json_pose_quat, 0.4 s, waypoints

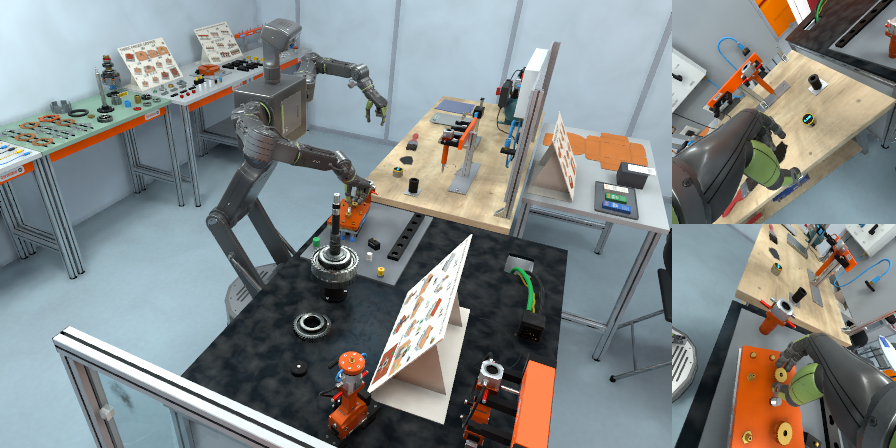R 429 -144 955, -1 -1 -100, 38 93 -1, 23, tips 14 28 125, 25 65 126, 6 67 126, -10 42 56, -22 42 51. L 317 397 1066, 0 0 -100, -99 17 0, 34, tips 15 -13 124, 15 -80 125, 6 -43 74, -10 -40 66, -21 -39 60. Base. Camera 940 -1587 1834, -31 78 -54, 92 39 3
{"right": {"position": [0.429, -0.144, 0.955], "rotation": [0.002, -0.193, -0.981, 0.004], "gripper": 0.023, "thumb": [0.014, 0.028, 0.125], "index": [0.025, 0.065, 0.126], "middle": [0.006, 0.067, 0.126], "ring": [-0.010, 0.042, 0.056], "little": [-0.022, 0.042, 0.051]}, "left": {"position": [0.317, 0.397, 1.066], "rotation": [0.002, 0.644, -0.765, 0.001], "gripper": 0.034, "thumb": [0.015, -0.013, 0.124], "index": [0.015, -0.080, 0.125], "middle": [0.006, -0.043, 0.074], "ring": [-0.010, -0.040, 0.066], "little": [-0.021, -0.039, 0.060]}, "base": [0.000, 0.000, 0.000]}

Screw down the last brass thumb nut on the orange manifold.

{"right": {"position": [0.429, -0.145, 0.957], "rotation": [0.006, 0.069, -0.998, 0.005], "gripper": 0.030, "thumb": [0.015, 0.024, 0.125], "index": [0.024, 0.070, 0.126], "middle": [0.006, 0.069, 0.126], "ring": [-0.010, 0.040, 0.062], "little": [-0.022, 0.040, 0.056]}, "left": {"position": [0.316, 0.397, 1.067], "rotation": [0.004, 0.643, -0.765, 0.005], "thumb": [0.016, -0.013, 0.124], "index": [0.016, -0.080, 0.125], "middle": [0.006, -0.044, 0.075], "ring": [-0.010, -0.041, 0.066], "little": [-0.020, -0.038, 0.060]}, "base": [0.000, 0.000, 0.001]}
